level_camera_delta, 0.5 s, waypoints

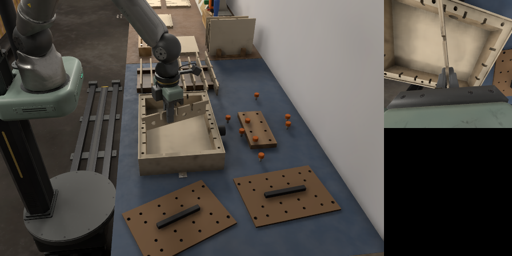R -63 587 827, 0 100 0, 45 0 -89, 5. Base. Camera 1458, 1 60 80, 100 -1 0

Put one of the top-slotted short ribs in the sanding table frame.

R502513496500536500495 B500500500
